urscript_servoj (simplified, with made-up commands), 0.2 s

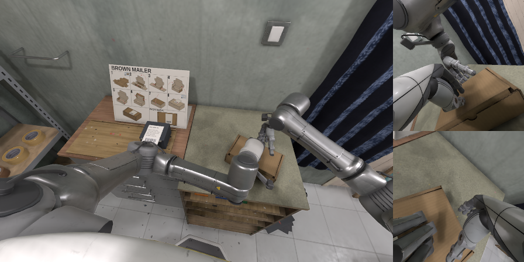R joints 43 38 -47 104 51 -95 47, 597 -171 952, -46 -8 -88, 87 17 -47, 104, tips 9 -11 133, 25 112 135, 7 112 135, -12 113 132. L joints 43 15 -81 109 -15 -85 82, 527 -119 965, 36 -10 -93, -89 26 -37, 8, tips 17 -39 134, 25 -63 136, 7 -63 135, -11 -64 131. Torso joints 845. Base. Head 15 50. Camera 130 19 1539, 62 17 -77, 26 -97 0
right: servoj([0.7490, 0.6555, -0.8134, 1.8085, 0.8971, -1.6571, 0.8235])
right: rq_move(0)
right: set_thumb([0.009, -0.011, 0.133])
right: set_index([0.025, 0.112, 0.135])
right: set_middle([0.007, 0.112, 0.135])
right: set_ring([-0.012, 0.113, 0.132])
left: servoj([0.7445, 0.2637, -1.4189, 1.8964, -0.2696, -1.4866, 1.4324])
left: rq_move(236)
left: set_thumb([0.017, -0.039, 0.134])
left: set_index([0.025, -0.063, 0.136])
left: set_middle([0.007, -0.063, 0.135])
left: set_ring([-0.011, -0.064, 0.131])
set_torso([0.845])
set_base([0.000, 0.000, 0.0000])
set_head([0.2618, 0.8735])

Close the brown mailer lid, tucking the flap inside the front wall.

right: servoj([0.7486, 0.6553, -0.8138, 1.8073, 0.8957, -1.6556, 0.8227])
right: set_index([0.024, 0.113, 0.135])
right: set_middle([0.007, 0.113, 0.135])
left: servoj([0.7329, 0.2667, -1.4383, 1.8720, -0.2908, -1.4618, 1.4548])
left: rq_move(233)
left: set_thumb([0.016, -0.038, 0.134])
left: set_ring([-0.011, -0.063, 0.131])
